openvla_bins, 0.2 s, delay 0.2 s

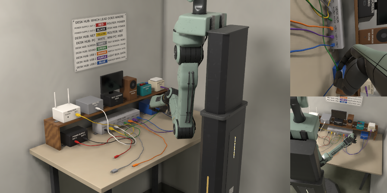R 90 92 2568, 19 47 86, -94 -17 30, 0, tips 22 45 128, 25 68 131, 8 54 75, -14 51 68. Base. Camera 1760, 0 -95 -32

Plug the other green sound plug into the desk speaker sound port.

123 120 118 127 102 119 0 128 128 128 128 128 128 128 128 128 128 128 128 128 128 128
